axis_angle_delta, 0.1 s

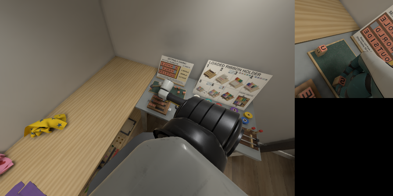R 357 -526 38, 0 0 -100, 74 -67 0, 6, tips 15 32 124, 16 61 125, 7 44 68, -10 40 61, -21 39 54. Base. Head -44 55. Camera 41 -56 737, 41 -39 -82, -70 -71 0

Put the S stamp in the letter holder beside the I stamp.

position: -0.1 0.0 1.8; gripper: 0.0; thumb: 0.2 1.7 -0.6; index: 0.3 -1.7 -0.6; middle: 0.0 0.0 -0.2; ring: 0.0 0.0 -0.2; little: 0.0 0.0 -0.1
base: 0.0 0.0 0.0
head: 0.2 0.0
